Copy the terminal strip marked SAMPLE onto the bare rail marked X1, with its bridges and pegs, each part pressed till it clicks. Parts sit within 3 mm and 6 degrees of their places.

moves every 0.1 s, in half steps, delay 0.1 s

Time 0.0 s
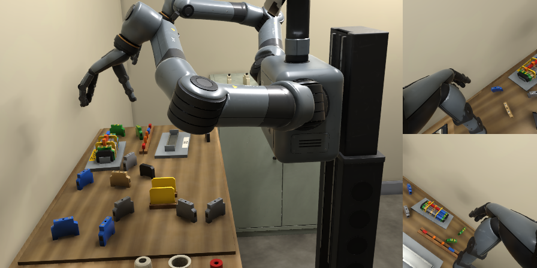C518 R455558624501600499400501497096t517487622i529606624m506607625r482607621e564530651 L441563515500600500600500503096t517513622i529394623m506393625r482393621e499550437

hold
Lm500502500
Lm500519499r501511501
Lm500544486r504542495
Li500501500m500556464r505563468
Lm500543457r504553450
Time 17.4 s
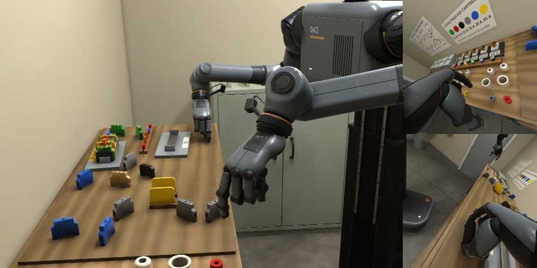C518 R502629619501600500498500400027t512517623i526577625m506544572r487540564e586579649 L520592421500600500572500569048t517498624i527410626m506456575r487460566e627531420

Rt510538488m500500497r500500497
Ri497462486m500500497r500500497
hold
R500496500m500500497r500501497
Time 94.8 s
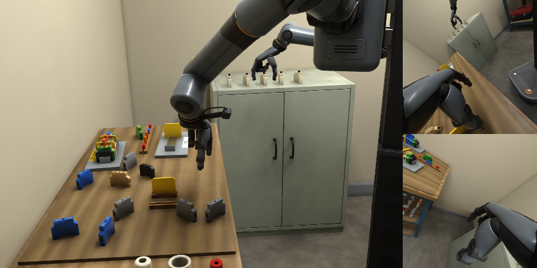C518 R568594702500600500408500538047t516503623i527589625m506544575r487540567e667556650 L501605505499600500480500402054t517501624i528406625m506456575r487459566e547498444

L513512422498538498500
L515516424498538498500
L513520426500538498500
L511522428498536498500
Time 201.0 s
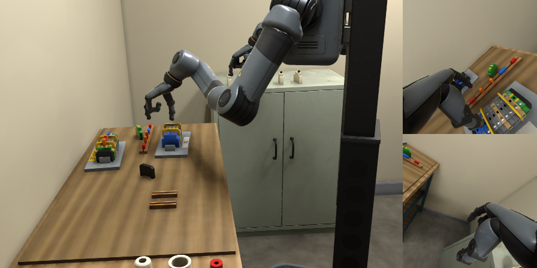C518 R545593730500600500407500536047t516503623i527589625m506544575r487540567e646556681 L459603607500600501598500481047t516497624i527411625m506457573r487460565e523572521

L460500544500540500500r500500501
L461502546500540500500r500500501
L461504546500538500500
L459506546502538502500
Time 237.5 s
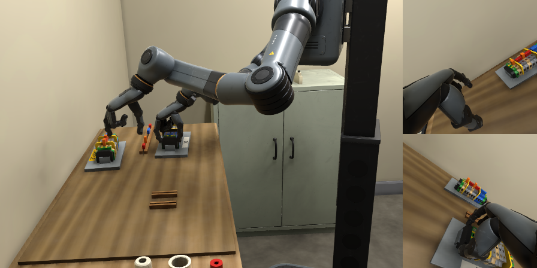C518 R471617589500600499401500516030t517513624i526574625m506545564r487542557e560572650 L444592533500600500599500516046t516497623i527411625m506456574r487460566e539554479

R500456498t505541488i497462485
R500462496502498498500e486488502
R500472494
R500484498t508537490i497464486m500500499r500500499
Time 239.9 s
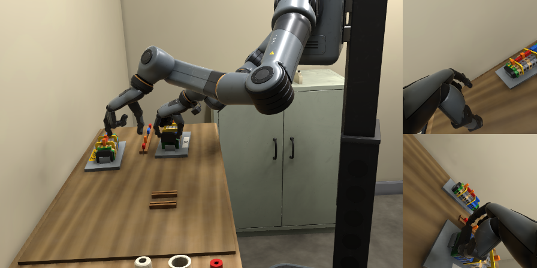C518 R470616587489596527402485512031t518512624i526575625m506545563r486543556e555569644 L444592533500600500599500516046t516497623i527411625m506456574r487460566e539554479

R502522502t503533493i497470490
R502530502t504536491i497466488
R502538504t505538490i497462485
R502546504t504539489i497460484e502504500
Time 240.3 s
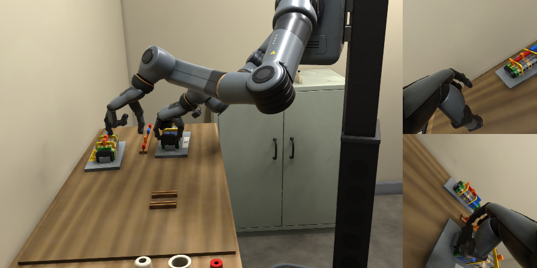C518 R470617587488596527402484513029t516516623i526576625m506545563r486543556e555569643 L445592533499600500599501516046t516497623i527411625m506456574r487460566e539554479

R504550504
R506556506
R506558506
R498540508
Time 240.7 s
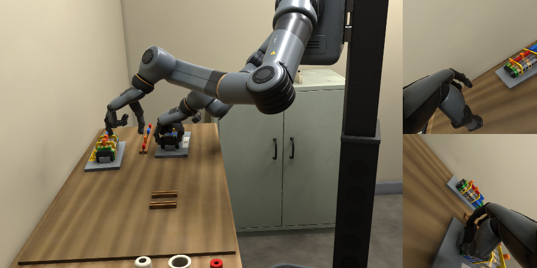C518 R470624586489596527402485512022t512521622i526574625m506545563r486543556e555570642 L445592533499600500599501517046t516497623i527411625m506456574r487460566e539554479

R500538510
Rt509531490i497467485
Ri498471486
hold
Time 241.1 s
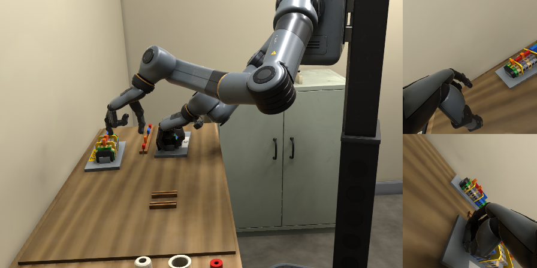C518 R470625586487595527402484511012t510526621i525563623m506545564r486543556e555570642 L445592533499600500599501516046t516497623i527411625m506456574r487460566e539554479

R500524510t510528491i498473487
R498520508t509520495i498479492
R498514504t508513498i499485495
R496510502t508509499i499489496e492494500
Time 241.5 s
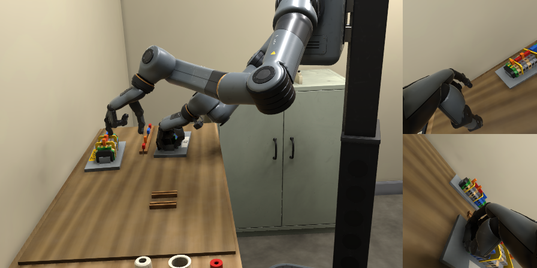C518 R470625586487595527402484511011t510527621i525564624m506545564r486543556e555570642 L445592533499600500599501516046t516497623i527411625m506456574r487460566e539554479

R496506498t507506500i499491498e488490502
Rt507505500i500494499
R498504500t504505500i500496499
Rt502504499i500498499
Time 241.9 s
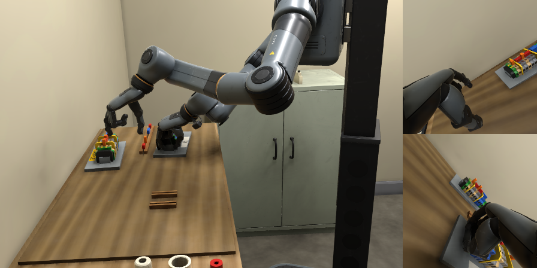C518 R470625586488595528402484512014t514524623i525563624m506545563r486543556e554569642 L444592533500600500599500516046t516497623i527411625m506456574r487460566e539554479

Rt501509499i500494499
R500500500500500500500t501508499
Rt501508499
Rt501507499
hold
Rt500506499i500495499
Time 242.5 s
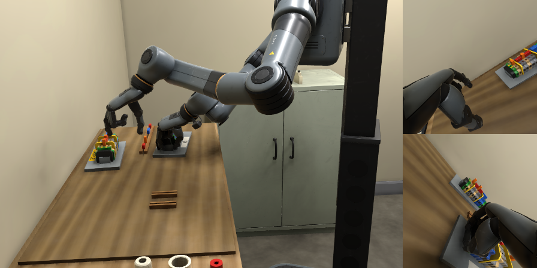C518 R470625586488595528402485512014t513524623i525564625m506545563r486543556e554569642 L444592533500600500599500516046t516497623i527411625m506456574r487460566e539554479

Rt500502500i500498500
Rt500499500i500501500
hold
Rt500498500i500502500
Rt500497500i500503500
Rt501495500i501506500m500500501
Rt502493500i501512500m500500502r500499504
Rt503495501i501513500m500499508r500499505
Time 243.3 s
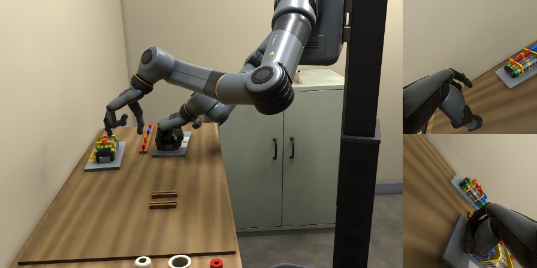C518 R470625586488595528402485512022t513520623i526571625m506545564r486543557e554569642 L444592533500600500599500516046t516497623i527411625m506456574r487460566e539554479

Ri501506500r500499505
Rt503497501m500499509r500499505
Rt504497500i500498500m500499506r500499505
Rm500500506r500499504
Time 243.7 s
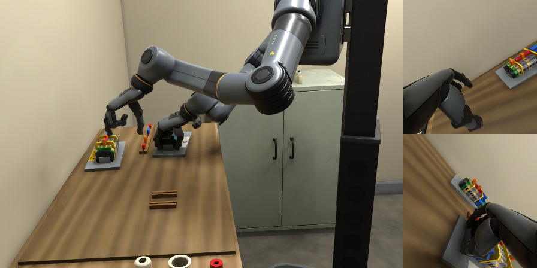C518 R470625586488595528402484512027t517516624i526577625m506543572r487541564e554568642 L444592533500600500599500516046t516497623i527411625m506456574r487460566e539554479

Rm500501505r500499503
Rt499500500
R498500502t499501500m500502504
R500492500m500501503
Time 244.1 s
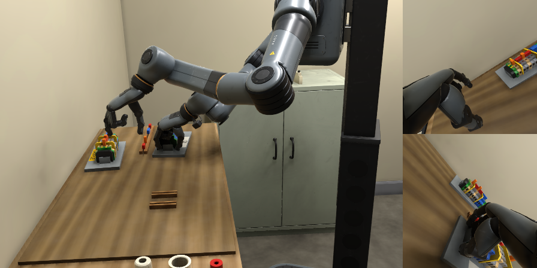C518 R470625585488595528402484511028t517516624i526576625m506544576r487540567e554568642 L444592533500600500599500516046t516497623i527411625m506456574r487460566e539554479

R500480498
R498470496m500500499
R496464496498500498500m500499497
R496462496
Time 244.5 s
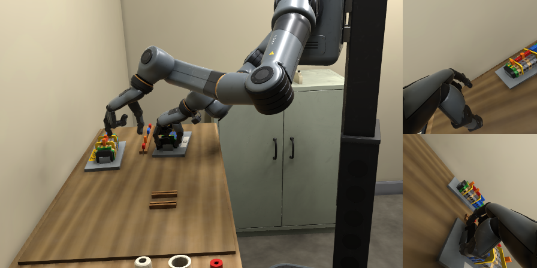C518 R469619585489596527402485512028t517516624i526576625m506544577r487540567e553568642 L444592533500600500599500516046t516497623i527411625m506456574r487460566e539554479

R496470500494500498500
R494482506488502496500
R494488510486502494500
R496488510484502494500
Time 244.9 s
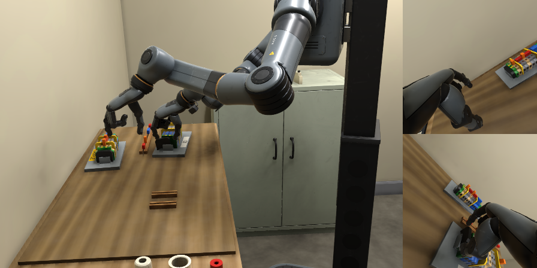C518 R468614585492598520402489514027t517516624i526576625m506543575r487540567e553568644 L444592533500600500599500516046t516497623i527411625m506456574r487460566e539554479

R496490508484502494500
R496490508486500494500
R496488508486500494500
R496488508486502494500
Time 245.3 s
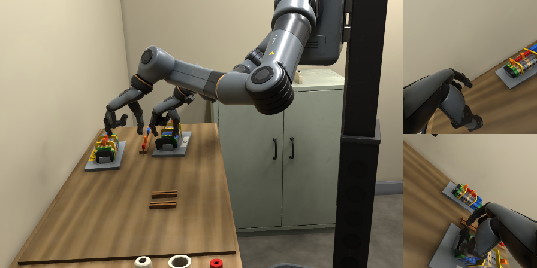C518 R468612587497600509401495515027t517516624i526576625m506543575r487540567e554568647 L444592533500600500599500516046t516497623i527411625m506456574r487460566e539554479

R494488510486502496500
R496490508486502496500
R498494506
R500498502496500498500
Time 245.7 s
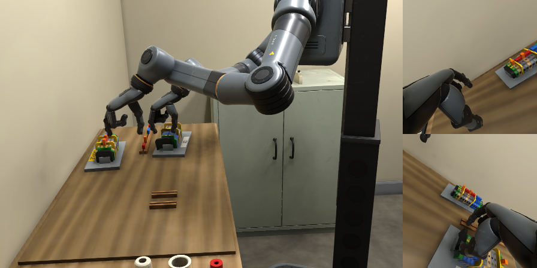C518 R467610588500600500401500517027t517516624i526576625m506543575r487540567e555569649 L444592533500600500599500516046t516497623i527411625m506456574r487460566e539554479

R500500500
hold
hold
R496502502500502496500t500495500i501505500
R492506504500504490500t500490500i501510500
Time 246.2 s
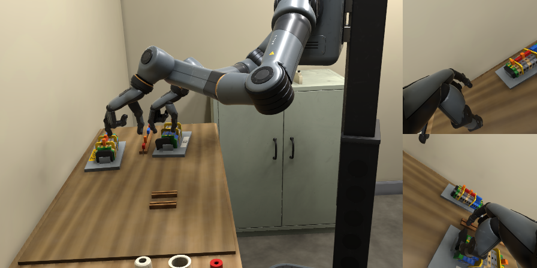C518 R467610588501600500401501516027t517516624i526576625m506543575r487540567e554568649 L444592533500600500599500516046t516497623i527411625m506456574r487460566e539554479

R490506506500504488500t500489500i501510500
R488506506500502488500
R488504506500502488500e482484492
R490504506498504488500i500501500e482484492
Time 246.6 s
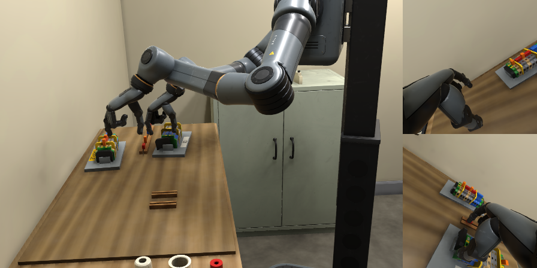C518 R465612589510600500402510519043t517505624i527587625m506543575r487540567e551566646 L444592533500600500599500516046t516497623i527411625m506456574r487460566e539554479

R490506506498504488500
R492506506500502488500
R496502502
hold
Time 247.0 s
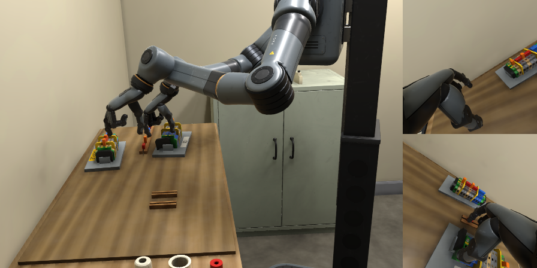C518 R463613590518598499404518521044t517505624i527587625m506543575r487540567e548563644 L444592533500600500599500516046t516497623i527411625m506456574r487460566e539554479

hold
hold
hold
R504512502498502502500
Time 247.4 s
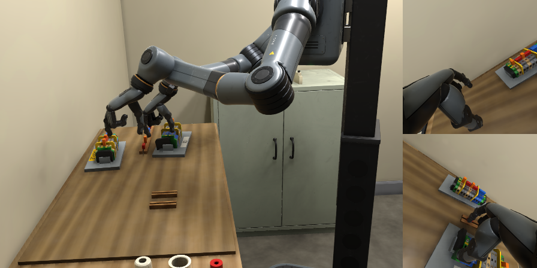C518 R463613590518598499404518521044t517505624i527587625m506543575r487540567e548563644 L444592533500600500599500516046t516497623i527411625m506456574r487460566e539554479

R508524502498502504500
R508528502498500504500
R506524500498500504500
R506522500
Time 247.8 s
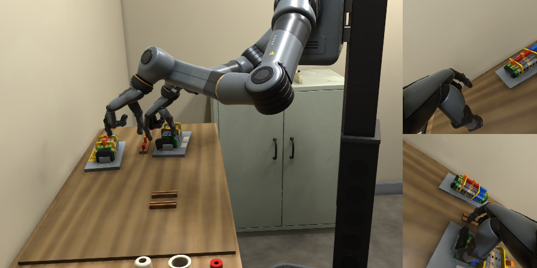C518 R464617590516599498404516521044t517505624i527587625m506543575r487540567e551566645 L444592533500600500599500516046t516497623i527411625m506456574r487460566e539554479

R504518500
R502512500
hold
R500500500
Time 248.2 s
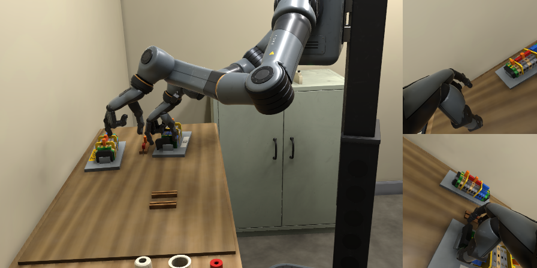C518 R465621590515599497404516521044t517504624i527587625m506543575r487540567e552567645 L444592533500600500599500516046t516497623i527411625m506456574r487460566e539554479

hold
Rt500502500i500497500
Rt500504500i500495500
hold
Rt500504500i500495500
Ri500495500
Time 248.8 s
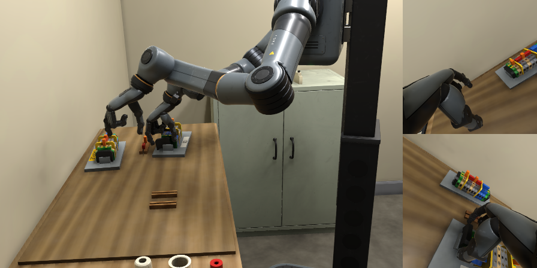C518 R465621590515599497404516521039t517507624i527583625m506543575r487540567e552567645 L444592533500600500599500516046t516497623i527411625m506456574r487460566e539554479

Rt499503500i499495500
Rt499503500i499495500
Rt499503500i499495500
Rt500504500i500495500
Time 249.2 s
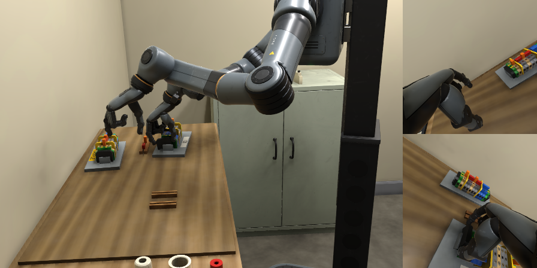C518 R465620590515599497404516521034t517510624i526577625m506543575r487540567e552567645 L444592533500600500599500516046t516497623i527411625m506456574r487460566e539554479

Rt499500500i500499500
Rt500507500i499493499m500500499r500500499
Rt501514499i499487497m500500497r500500497
Rt501520498i499482496
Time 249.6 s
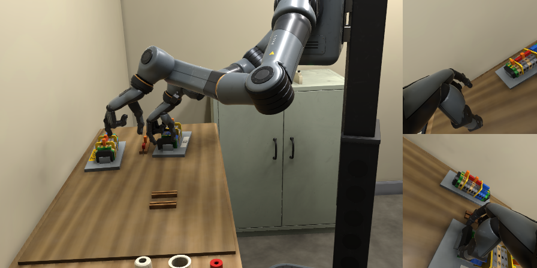C518 R465620590515599497404516521031t517511624i526574625m506544573r487540565e552567645 L444592533500600500599500516046t516497623i527411625m506456574r487460566e539554479

Ri499484496m500500497r500500497
Rt501521497i499482496m500500497r500500497
Rm500500497r500500497
Rm500500497r500500497
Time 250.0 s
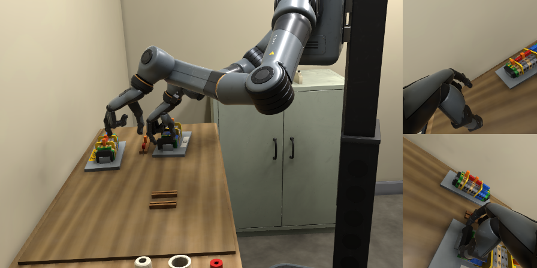C518 R465620590515599497404516521030t516512624i526574625m506544570r487540562e552567645 L444592533500600500599500516046t516497623i527411625m506456574r487460566e539554479

Rm500500497r500500497
hold
Rm500500497r500501497
hold
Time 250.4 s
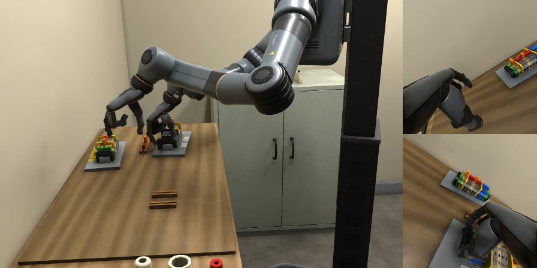C518 R465620590515599497404516521030t517512624i526574625m506544567r487541559e552567645 L444592533500600500599500516046t516497623i527411625m506456574r487460566e539554479

R500498502
R500486502m500501498r500501499
R500476502
R502474502502500504500
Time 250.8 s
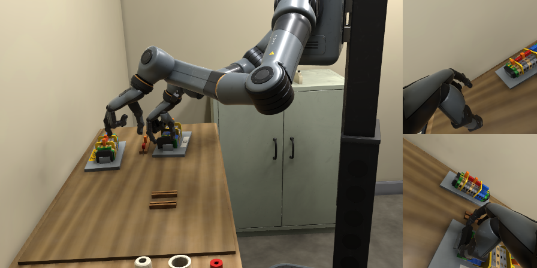C518 R465618590515599497404515521031t516512623i526574625m506544564r487542557e552566645 L444592533500600500599500516046t516497623i527411625m506456574r487460566e539554479

R506480500502500510500
R508484500502502514500
R508486500504502514500
R508484498504500514500
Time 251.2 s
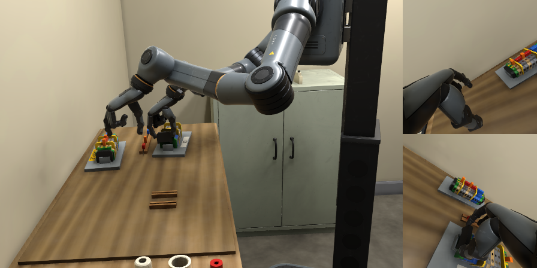C518 R466614590506600499403506523031t516512623i526574625m506545564r487542557e554568647 L444592533500600500599500516046t516497623i527411625m506456574r487460566e539554479

R508486498502500512500
R510482496
R512478496500500502500t504519498i499480495r500501500
R512478494
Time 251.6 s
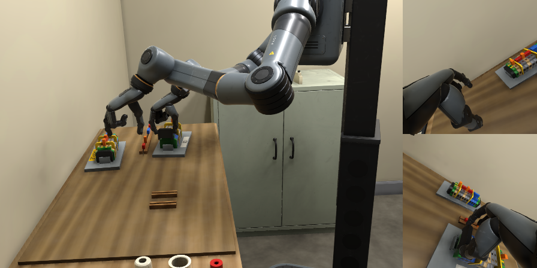C518 R467610590500600500403500523030t515512623i526574625m506545564r486542557e556569649 L444592533500600500599500516046t516497623i527411625m506456574r487460566e539554479

R512480494
R508486496
hold
hold
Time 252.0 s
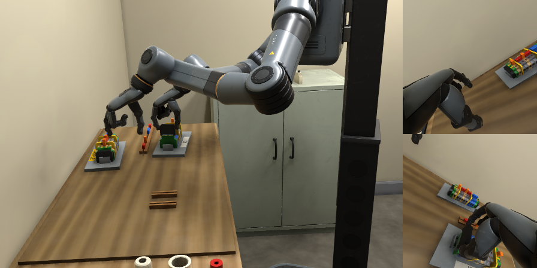C518 R469608589500600500403500523031t516512624i526574625m506545564r486543557e556569649 L444592533500600500599500516046t516497623i527411625m506456574r487460566e539554479

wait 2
R496516502498498502500e500500508
R494532504496498502500e504502510
R496536508
R500530506498500500500
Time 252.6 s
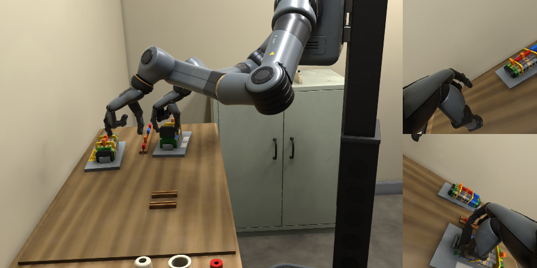C518 R468612589500600498403500522031t516512624i526574625m506545564r486543557e556570650 L444592533500600500599500516046t516497623i527411625m506456574r487460566e539554479

R502524504
R500520502
R500520502
R500522500
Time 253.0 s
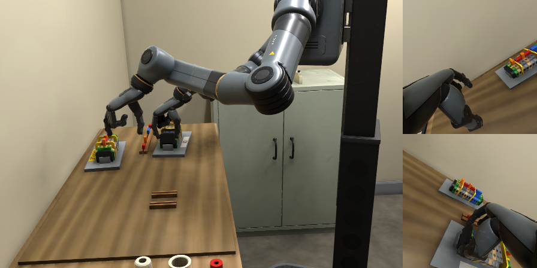C518 R468617590500600498403500522031t517512624i526574625m506545564r486543557e557571650 L444592533500600500599500516046t516497623i527411625m506456574r487460566e539554479

R502526500
R502524500
R502516500
hold
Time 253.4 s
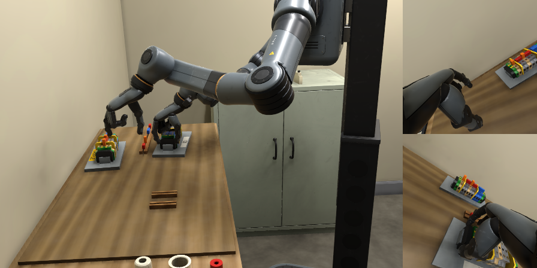C518 R468621590499600498402500522031t516512624i526574625m506545564r486543557e558571649 L444592533500600500599500516046t516497623i527411625m506456574r487460566e539554479

R500510502
hold
Rt504524496i498478494
R502516502t505534492i497469489
R502522502t505535492i497468488
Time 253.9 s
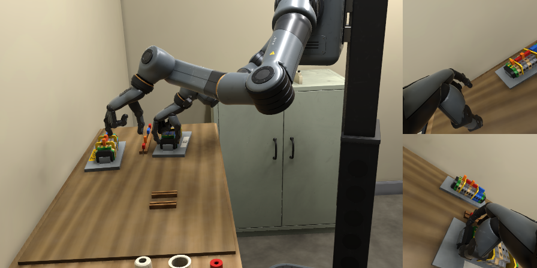C518 R468621590499600497402500522031t516512624i526574625m506545564r486543557e558571649 L444592533499600500599501516046t516497623i527411625m506456574r487460566e539554479

R502526502t505536491i497466487
R502530502
R502530502t503535492
hold
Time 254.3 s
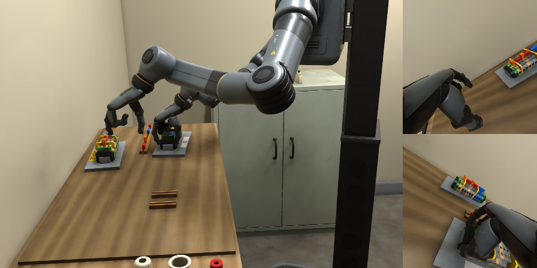C518 R468621590499600497403499522030t516513623i526574625m506545564r486543557e558571649 L445592533499600500599501516046t516497623i527411625m506456574r487460566e539554479

hold
R502522504t504532493i497469489
R502516504t504526496i498474493m500500499
R502510502t503522497i498478494
R502506502t503519498i499481496
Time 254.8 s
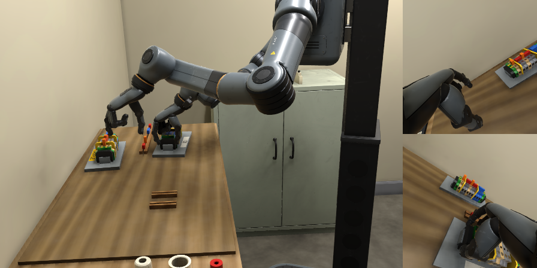C518 R468621590499600497403500523030t515513623i526574625m506545563r486543557e558571649 L445592533499600500599501516046t516497623i527411625m506456574r487460566e539554479

R502506502t502517498i498482496
Rt502516499i499484497
Rt502515499i499485497
Rt502514499i499486497
Rt501510499i499489498
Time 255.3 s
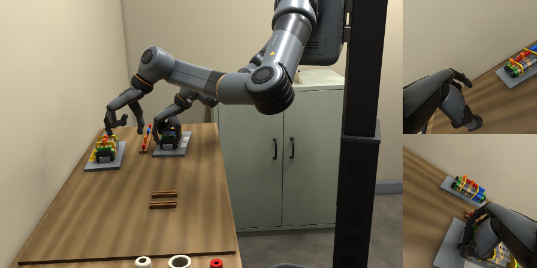C518 R468621590499600498403500522032t516511623i526575625m506545563r486543557e558571649 L444592533500600500599500516046t516497623i527411625m506456574r487460566e539554479

R502504502t500504500i500496500
R502502502t500499500i500501500
Rt500499500i500501500
R502502500t500498500i500501500
Rt500498500i500502500
Rt500495500i501507500m500500502r500499502
Rt500493500i501512500m500500506r500499505
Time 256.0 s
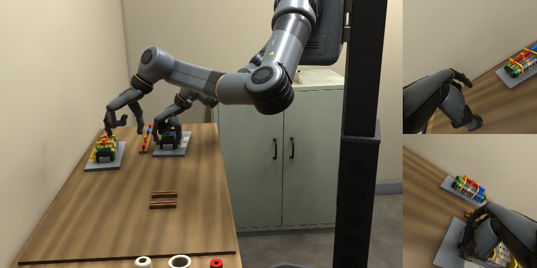C518 R469621590500600498403500522037t516508623i526579625m506545563r486543557e558572649 L444592533500600500599500516046t516497623i527411625m506456574r487460566e539554479

R500496500t501496500i501509500m500498507r500497507
R500478500t501499500m500499507r500498507e494494510
R500456502m500500506
R500436502r500500503
